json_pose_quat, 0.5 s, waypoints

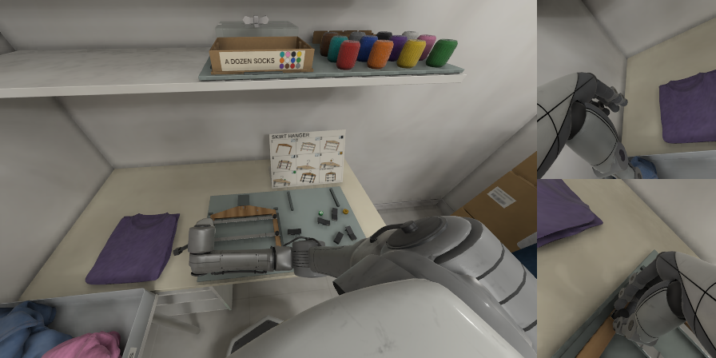R 557 22 806, 0 0 -100, 99 -14 0, 9, tips 16 37 134, 26 62 135, 7 63 135, -11 47 60. L 496 450 1171, 0 0 -100, -100 0 0, 104, tips 9 10 133, 25 -112 135, 6 -113 135, -11 -113 131. Base. Head -29 46. Camera 125 -35 1535, 61 -34 -72, -48 -88 0
{"right": {"position": [0.557, 0.022, 0.806], "rotation": [0.001, 0.755, 0.656, -0.001], "gripper": 0.009, "thumb": [0.016, 0.037, 0.134], "index": [0.026, 0.062, 0.135], "middle": [0.007, 0.063, 0.135], "ring": [-0.011, 0.047, 0.060]}, "left": {"position": [0.496, 0.450, 1.171], "rotation": [0.001, 0.707, -0.707, 0.000], "gripper": 0.104, "thumb": [0.009, 0.010, 0.133], "index": [0.025, -0.112, 0.135], "middle": [0.006, -0.113, 0.135], "ring": [-0.011, -0.113, 0.131]}, "base": [0.000, 0.000, 0.000], "head": [-0.499, 0.798]}

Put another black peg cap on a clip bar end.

{"right": {"rotation": [0.001, 0.755, 0.656, 0.000], "gripper": 0.014, "thumb": [0.016, 0.035, 0.134], "index": [0.026, 0.064, 0.135], "middle": [0.007, 0.066, 0.135]}, "base": [0.000, 0.000, -0.001]}
